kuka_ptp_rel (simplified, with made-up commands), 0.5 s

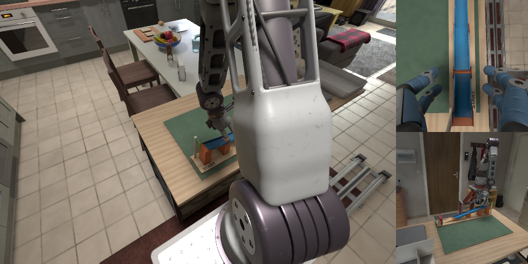R joints 17 36 136 -87 20 -113, 525 -202 176, 0 -37 -93, -100 -1 0, 77, tips 18 -47 146, 18 47 147, -18 47 146, -18 -46 147. Torso joints 575. Base. Head -31 49. Camera 165 150 744, 56 -34 -76, -52 -85 0

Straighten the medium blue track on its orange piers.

PTP_REL {A1 -1.46, A2 6.86, A3 -1.22, A4 -14.49, A5 19.66, A6 16.09}
GRIP(81.0)
SET_index({index_x 0.0, index_y 1.0, index_z 0.1})
SET_ring({ring_x 0.0, ring_y -0.9, ring_z 0.1})
